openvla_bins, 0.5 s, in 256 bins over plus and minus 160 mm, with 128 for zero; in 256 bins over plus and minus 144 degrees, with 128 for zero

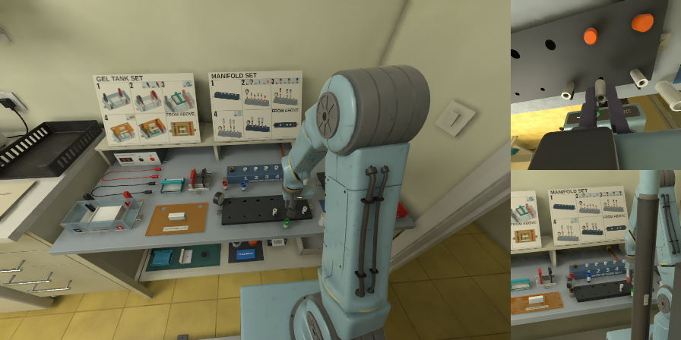R 124 130 686, 0 72 70, 100 -6 6, 14. Base. Head -4 44. Camera 636, 0 -72 -70

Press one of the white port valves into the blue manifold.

116 53 169 128 128 128 2 128 128 128 128 128
